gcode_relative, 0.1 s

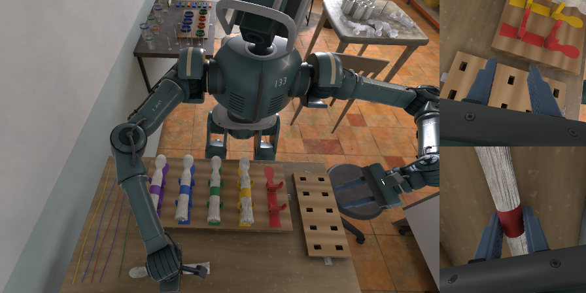R 597 -235 9, -1 0 -100, 100 8 -1, 25. L 412 249 176, 6 -70 -71, -100 -9 0, 39. Base. Camera 655 -118 771, -56 0 -83, -3 100 2

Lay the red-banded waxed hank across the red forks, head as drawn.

T1 G91 G1 X-6.7 Y8.8 Z14.8 A0.0 B0.0 C-3.7 S0.0
